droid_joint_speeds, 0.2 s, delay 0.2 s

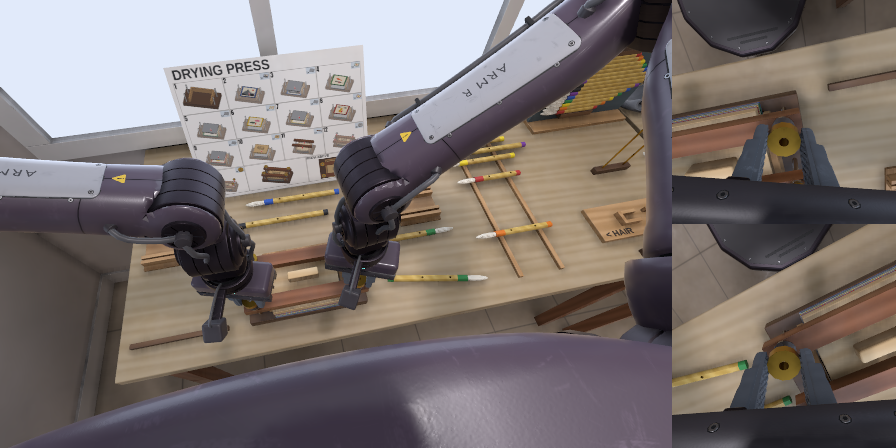R joints 112 22 -132 126 -52 -2 -152, 329 -98 891, 0 0 -100, 37 93 0, 29. L joints 96 31 -115 125 -69 -8 165, 329 98 893, 0 0 -100, 29 96 0, 29. Torso joints 760. Base. Head -12 59. Camera 122 -14 1455, 50 -10 -86, -20 -98 0

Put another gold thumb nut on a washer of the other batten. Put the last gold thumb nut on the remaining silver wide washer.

[-0.08, -0.03, -0.05, -0.05, 0.04, -0.08, -0.03, 1.00, -0.07, -0.03, -0.04, -0.06, 0.04, -0.07, -0.04, 1.00, 0.000, 0.000, 0.000, 0.00, 0.00, 0.00]
